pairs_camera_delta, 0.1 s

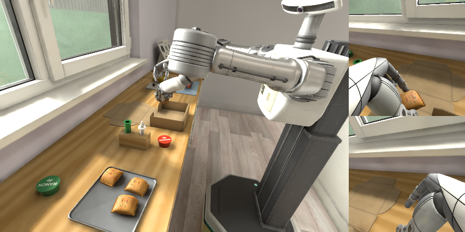R -86 -232 1114, 0 96 -27, -99 4 14, 23, tips 14 24 134, 16 78 136, 7 47 80, -11 44 71. L -57 -89 873, -28 52 81, 89 -17 42, 22, tips 14 -22 134, 16 -74 135, 7 -48 70, -11 -46 62. Base. Camera 468, 7 -87 -48

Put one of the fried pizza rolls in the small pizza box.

R: position x=+0 y=+0 z=+0 grip=-1 thumb thumb_x=+0 thumb_y=+0 thumb_z=+0 index index_x=+0 index_y=-1 index_z=+0 middle middle_x=+0 middle_y=+0 middle_z=+0 ring ring_x=+0 ring_y=+0 ring_z=+0 | L: position x=+12 y=-10 z=+47 rotation rx=-0.8 ry=+2.8 rz=+1.0 grip=-15 thumb thumb_x=-1 thumb_y=-7 thumb_z=-1 index index_x=+1 index_y=+7 index_z=-1 middle middle_x=+0 middle_y=+0 middle_z=+0 ring ring_x=+0 ring_y=+0 ring_z=+0 | base forward=+0 left=+0 turn_left=+0.0
